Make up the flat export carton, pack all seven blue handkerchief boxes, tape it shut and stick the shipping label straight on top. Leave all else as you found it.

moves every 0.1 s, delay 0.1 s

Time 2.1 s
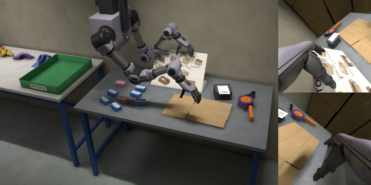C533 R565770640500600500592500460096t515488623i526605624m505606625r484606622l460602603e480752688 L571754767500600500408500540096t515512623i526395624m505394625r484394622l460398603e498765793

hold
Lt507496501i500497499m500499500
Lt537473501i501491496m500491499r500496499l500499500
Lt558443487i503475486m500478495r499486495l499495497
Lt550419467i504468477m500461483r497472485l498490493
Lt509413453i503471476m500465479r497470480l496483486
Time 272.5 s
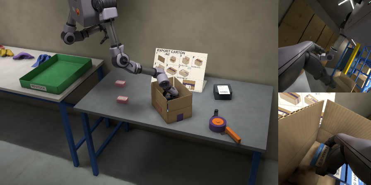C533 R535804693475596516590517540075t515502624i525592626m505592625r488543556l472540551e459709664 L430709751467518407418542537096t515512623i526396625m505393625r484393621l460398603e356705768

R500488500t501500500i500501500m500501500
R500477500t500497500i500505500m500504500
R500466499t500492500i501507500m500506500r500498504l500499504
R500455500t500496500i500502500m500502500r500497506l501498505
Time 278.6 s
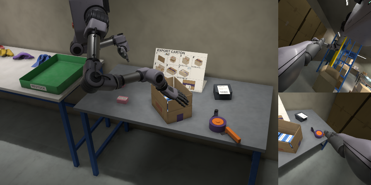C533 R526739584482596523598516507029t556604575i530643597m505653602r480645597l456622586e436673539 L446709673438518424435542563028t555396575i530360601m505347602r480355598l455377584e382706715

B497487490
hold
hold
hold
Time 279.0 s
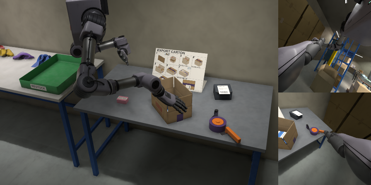C533 R522739574483596524599517504029t556604575i530643597m505653602r480645597l456622586e431673531 L446710666435518426437542565028t555396575i530360601m505347602r480355598l455377584e383706710

hold
hold
R500501500 L500501500
R500505500e500505500 L500505500e500505500
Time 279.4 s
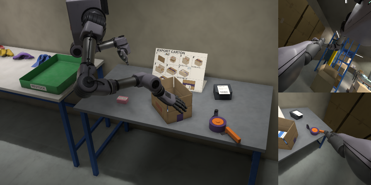C533 R522739574483596524599517504029t556604575i530643597m505653602r480645597l456622586e431674532 L446710666435518426437542565028t555396575i530360601m505347602r480355598l455377584e383705710

R500512500e500511499 L500512500e500512500
R500520500e500520500 L500519500e500520500
R500525500e499527503 L500525500e500522500
R500529500e497533507 L500529500e501523500
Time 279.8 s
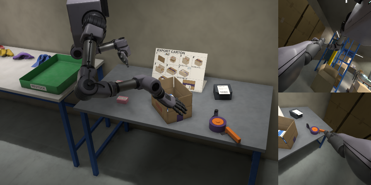C533 R522743574483596524599516504029t556604575i530643597m505653602r480645597l456622586e431678532 L446714666435518426437542565028t555396575i530360601m505347602r480355598l455377584e383710710

R500526500e498528504 L500526500e501522500
R500522500e500522500 L500521500e500522500
R500520500e500520498 L500520500e500522500
R500523500e500523500 L500523500e500523500
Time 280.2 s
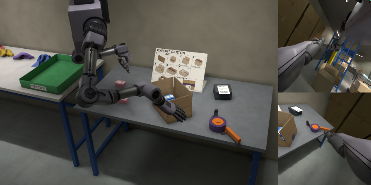C533 R522755574483596524599516504029t556604575i530643597m505653602r480645597l456622586e430692533 L446726666435518426437542565028t555396575i530360601m505347602r480355598l455377584e384721709

R500522500e500522500 L500523500e500522500
R500521500e500520499 L500521500e500522500
R500515500e503512493 L500515500e499521501
R500509500e503505493 L500508500e499515501
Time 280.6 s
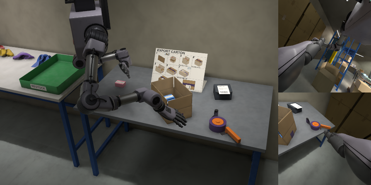C533 R522763574483596524599516504029t556604575i530643597m505653602r480645597l456622586e430698533 L446734666435518426437542565028t555396575i530360601m505347602r480355598l455377584e384728709

hold
hold
hold
L500501500
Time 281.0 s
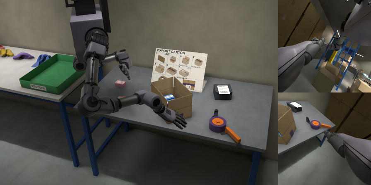C533 R522765574483596524599517504029t556604575i530643597m505653602r480645597l456622586e431699531 L446736666435518426437542565028t555396575i530360601m505347602r480355598l455377584e383732710

hold
R502503497498497500500 L505503503503499499500
R505508493495494500500 L512506507507497497500
R509514490492488500500 L524511515514494493500
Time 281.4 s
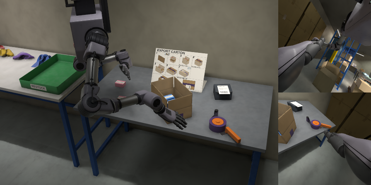C533 R523766572482596520598517507029t556604575i530643597m505653602r480645597l456622586e431702533 L449737667437523426437541566028t555396575i530360601m505347602r480355598l455377584e385733711

R513519489490482501500 L533516522519492490500
R514521493490477501500 L539518528522491488500
R515521501492475501500 L541519532523491487500
R514519508495474501500 L540519536523491486500
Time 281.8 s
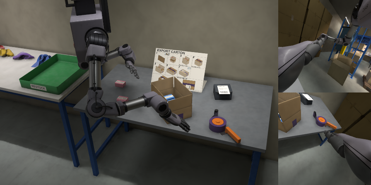C533 R528774569478598504593519530029t556604575i530643597m505653602r480645597l456622586e435713541 L462744676449548429434531569028t555396575i530360601m505347602r480355598l455377584e390735720

R514516515497474501500 L538518538522493486500
R514513520499473500500 L537517540522494487500
R515510526501472499500 L536517542521495487500
R515507529502472498500 L534517542520496487500
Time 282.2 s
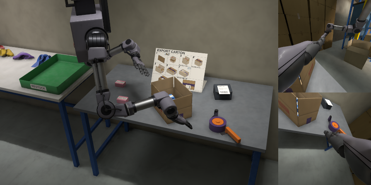C533 R534780575478597493576521562029t556604575i530643597m505653602r480645597l456622586e445725556 L478752693467576444432522570028t555396575i530360601m505347602r480355598l455377584e398736733

R515505532504472497500 L533517543520496488500
R515502534505473497500 L532516544520497488500
R516499536506473496500 L531517544520498488500
R516497538506473494500 L530520544519498489500
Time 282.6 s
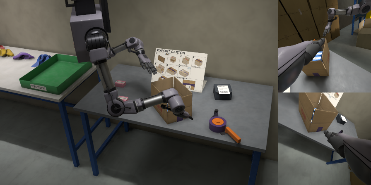C533 R540782589485599492547514587029t556604575i530643597m505653602r480645597l456622586e456731569 L492760712483593467432513572028t555396575i530360601m505347602r480355598l455377584e405735742

R516495538507473493500 L529524543518498489500
R514494535507476494500 L524528538516499490500
R512493530506480494500 L520533533514499492500
R509494523505485495500 L515531524511499494500
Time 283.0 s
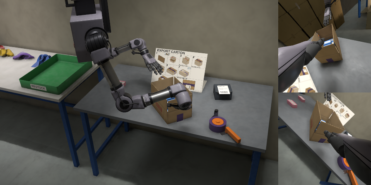C533 R546780604496600498512502599029t556604575i530643597m505653602r480645597l456622586e467732582 L503770730497599490431505572028t555396575i530360601m505347602r480355598l455377584e411735744

R505496514503491497500 L509523515507500496500
R502498507502495499500 L503514507504500498500
L501506503
R500500500
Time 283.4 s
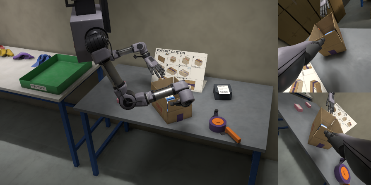C533 R548778610500600502500498600029t556604575i530643597m505653602r480645597l456622586e471732587 L507778736501600499431502572028t555396575i530360601m505347602r480355598l455377584e413736742

hold
hold
hold
R499504504 L501504496
R497509509 L503509491
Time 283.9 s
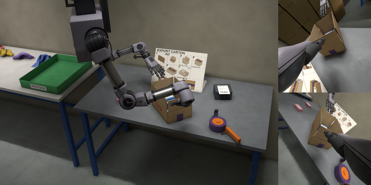C533 R548778610500600502501498600029t556604575i530643597m505653602r480645597l456622586e471732587 L507778736501600499431502572028t555396575i530360601m505347602r480355598l455377584e413736742

R494513517 L506513483
R491515524 L509514475
R488515530 L511514469
R488513532 L512513468
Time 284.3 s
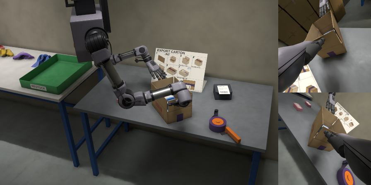C533 R544784619500600502501498600029t556604575i530643597m505653602r480645597l456622586e468734595 L510784727501600499431502572028t555396575i530360601m505347602r480355598l455377584e417740727

R488516533 L512517468
R488522530 L511521470
R491526524 L509526476m500499499
R494527516 L507527482
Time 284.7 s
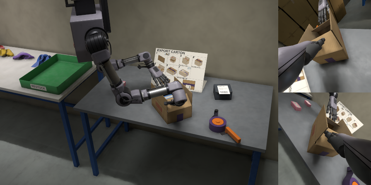C533 R540791629500600503501497600029t556604575i530643597m505653603r480645597l456622586e464736603 L515791716502600498430503572027t555396575i530360601m505348603r480355598l455377584e422741715

R498523504m500501499 L504523490
R502516493 L502515496501502500500
R504508487 L505500502500507500500i500497496
R505502485m500497503 L510485505500513500500i500497495m500501501
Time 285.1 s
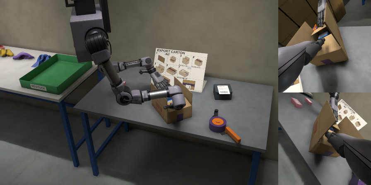C533 R540798630500600504500496600032t556604575i530644596m505657597r480645597l456622586e465736604 L517798713502600497433503574029t555396575i530359600m505345600r480355598l455377584e426741712

R504500488498500500500i500499500m500495506 L519471507500520500500
Rm500496505 L523465507499523500500i500500499
R501501497i500499501 L521468507499520500500m500501501
Ri500500501m500495506 L514477505499515500500
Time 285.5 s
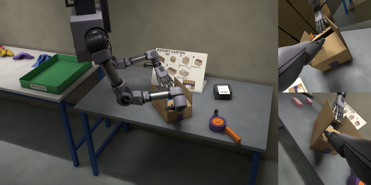C533 R541798627500600504500496600032t556604575i530644596m505658596r480645597l456622586e466736602 L524787716503600496454505589028t555396575i530360601m505346602r480355598l455377584e435740718

Rm500494507 L506489502499508500500i501496495
Ri500499502m500493508 L502496501
Ri500499501
Ri500500499m500493508
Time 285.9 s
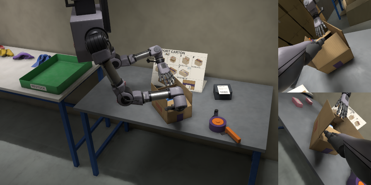C533 R541798627500600504500496600032t556604575i530644596m505657597r480645597l456622586e466736602 L526782717502600495463506593028t555396575i530360601m505347602r480355598l455377584e442738721

Ri500499501m500493508
Rm500493508 L500500499
Ri500500499m500493509 L503503492498500499500
Rm500492509 L506505483495500498500
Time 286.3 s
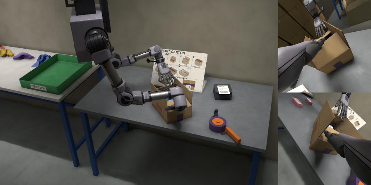C533 R541798627500600504500496600030t556604575i530642598m505656599r480645597l456622586e466736602 L527783716503600494463506593028t555396575i530360601m505347602r480355598l455377584e443738721

Rm500491510 L511510470491500497500
Ri500501498m500490511 L514513461487500496500
Ri500501497 L517516453485500494500
Ri500501496 L517518452485500494500
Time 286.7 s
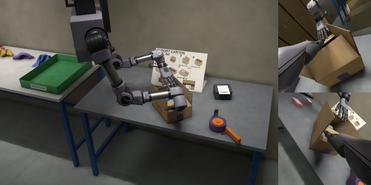C533 R541798627500600504500496600029t556604575i530641600m505654601r480645597l456622586e466736602 L532787703507598481464521591028t555396575i530360601m505347602r480355598l455377584e445737717

Ri500502495 L515522459487500495500
Ri500503495 L511526469490499496500
Ri500501500 L506533483494499497500
R499502498i500500501 L502537493497500498500
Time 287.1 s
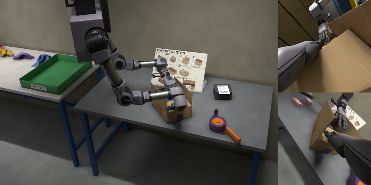C533 R541798627500600504500496600030t556604575i530644595m505654601r480645597l456622586e466736602 L538796687513593465465538586028t555396575i530360601m505347602r480355598l455377584e451735712

R500496497i500499502 L499537501
R500488497 L498532503
R500474495m500493507 L498523502i500498497
R497462497501501500500m500504496 L498514501t501500499i500498497
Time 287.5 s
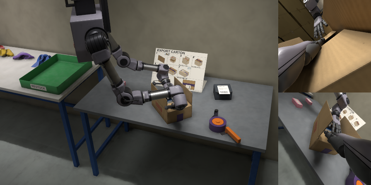C533 R541795626500600503500497600026t556604575i530644597m505646610r480645597l456622586e466736602 L539809686514592463466540585028t555396575i530358599m505347602r480355598l455377584e459732714

R488461503507504499500m500506494 L498508501
R477469511514507499500m500506494 Li500498497
R464481520521509498500m500504495 Li500498496
R456490526525511496500 Li500499496
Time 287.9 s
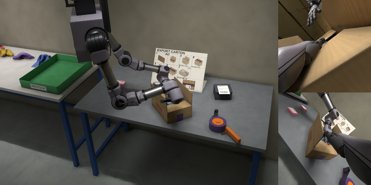C533 R536780629503599515507485599028t555604575i530643597m505651605r480645597l456622586e458738596 L539811686515592463466540585029t555396574i530358598m505346601r480355598l455377584e461731715

R458501526526510493500 Lt501501501i500499496
R468510523524507489500
R484521515519504485500 Li500500501
R496529509513502484500 Li500499501m500502503
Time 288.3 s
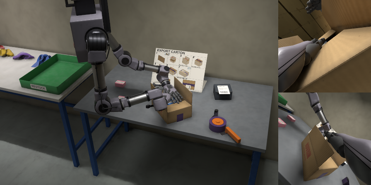C533 R522781640517587546514452587029t556604575i530643597m505653602r480645597l456622586e436739588 L539811686515592463466540585030t555396574i530357595m505345600r480355597l455377584e461731715

R506528505508500488500 Li500500502
R510523505504500492500 Li500501501m500503504r500501500
R515516506501500497500 Li500501501m500502503
R517514507499500502500 L498502501m500503504
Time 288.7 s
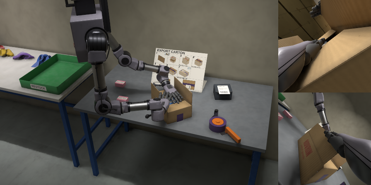C533 R525790643530578554506441581032t556604575i531648591m505653602r480645597l456622586e436739588 L539811686515592463466540585030t556396575i530357597m505345601r480355597l455377584e461731715

R518513508497500507500i499495506 L498500502t500499500
R517513507494501510500i499494508 L498496503m500505506
R513512505494501510500i499493510 L496490507m500506506
R507510503494501508500i499492511m500498503 L494484514t495498500m500506506
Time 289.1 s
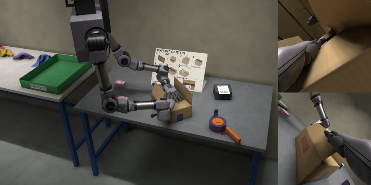C533 R532793646523582553512444582033t556604575i531650588m505655600r480645597l456622586e445740593 L539810687515592463466540585030t557397574i530357597m505347602r480356597l455377584e460731715

R501508501i499491512r500499501 L489483526t494497500
R499506500m500498503 L486484538t496498500m500501500
Ri499490512m500497503 L482489548t499500500m500497496
Ri499489513m500498503 L481491555
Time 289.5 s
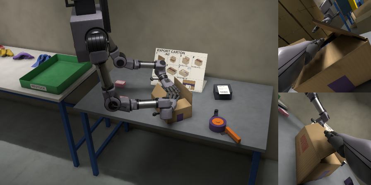C533 R534794646520584551515446583033t556604575i531649589m505655601r480644598l456622586e448740596 L534803698515592464466539585026t553395574i530357597m505351606r480356597l455377584e452735719

R498507500497500502500i498488514m500498503r500501500 L480491556t502501500m500497497
R499509500496500503500i498487515m500498502 L481487552t503501500
R500512500495500505500i498487515m500496504 L482481543
R501515500495500507500i498486515m500496503 L483475536
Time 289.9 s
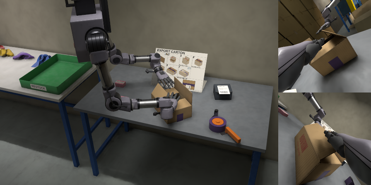C533 R535795647518584551516447583031t556604575i531647591m505653603r480645597l456622586e449739596 L527798720515592464466539586029t555396574i530357597m505347602r480356597l455377584e443735735

R502517500494499508500i498484516m500499500 L483471532500499501500
R502517500493499508500i498484517r500497503 L483472524501498501500
R500517499493499508500i498481519m500502498r500499500 L480478509502494502500
R498518499494499507500 L477486494504490504500
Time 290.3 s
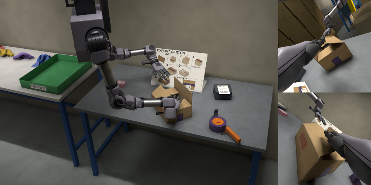C533 R537799648509588547522452585029t556604575i531645594m505651604r480643600l456622586e455739599 L520787732515593466464538585029t555396574i530357597m505347602r480356597l455377584e433734747

R497517498495499505500m500502499r500502498 L474493479506486505500
R498515498496499504500i499487510m500501499 L474498470508483506500
R498513498496499504500i499492506 L474500465508481506500
R497513498496499505500i499494505 L474501465508481506500
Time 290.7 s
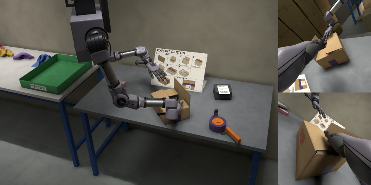C533 R537805648502590544525457587025t556604575i529634606m505653602r480645597l456622586e460738601 L510784723513596477444526578029t555396574i530357597m505347602r480356597l455377584e416736742

R498513499497499504500i500498502 L476503468508483506500
R499512499497499504500i500500501 L478506471508484505500
R499510499i500498501 L484515479506488504500
R499507500497500502500i500499500l501498502 L489525487504493503500
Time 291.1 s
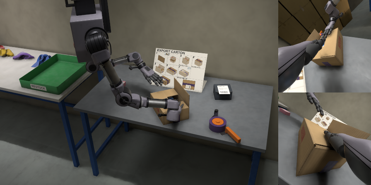C533 R537808648497591542526460588026t556604575i529637604m505653602r480645598l455623584e464736603 L501786711510599490424514564029t555396574i530357597m505347602r480356597l455377584e403739715

Ri500499500r500499501 L495533495
R498502500r500499500l500498502 L498537498501499501500
R500493500i500501500l500499501 L499532500501500500500
R502481501i500502499l500498502 L500524500
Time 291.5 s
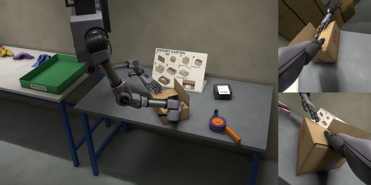C533 R537808648497591541526461588026t556604575i530638602m505653602r480644598l455623584e464736603 L499799709508599493421510561029t555396574i530357597m505347602r480356597l455377584e402738706

R507466503i500503497 L499516500
R514454505i501504496 L499511499m500502503
R523449507i500504496 Lr500503505
R528454509l500501499 L499507499i500503504m500505506
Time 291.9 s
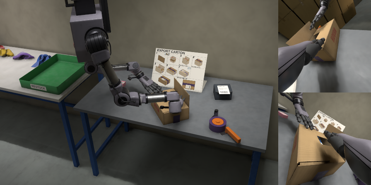C533 R542792650496592540526462589029t556604575i530642598m505653602r480644597l456621586e463737604 L499803709512599491422515561033t555396574i531354593m505342595r480353594l455377584e402738708

R536462512l500501499 Lm500505507r500502504
R539475514500500501500 Li499505506m500506508r501504505
R533492513499499503500 Lm500509511r501505506
R521506508498499505500 Li499506507m500510512r501506507
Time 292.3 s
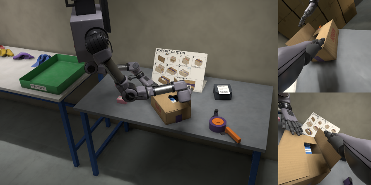C533 R555781655495592540527463589029t556604575i530643597m505653602r480644597l456622585e472733608 L500803709513599492422515561033t555396574i531354593m505342596r480353595l455377584e402738708

R507515502498499506500 Li499506507m500511512r501507507
R495517498498500506500 L496508500i499506507r500503503
R486516495498500505500 Lm500510511
R480513493i500501499 Li499505506m500510511r500502501
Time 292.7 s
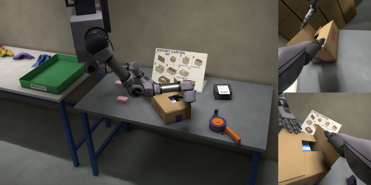C533 R557786656487592537529467590030t556604575i531645595m505653602r480644597l456622585e482728611 L500803709514599491423516561030t555396574i530356596m505344599r480356598l455377584e402738708

R475513491499500500500 Lm500511511r500502501
R471515490500500497500i499496505 Lm500511512r500502500
R471520489500500496500i499494508 Lm500512512
R471525489500500495500i499493509m500499501 Li499504505r500502500
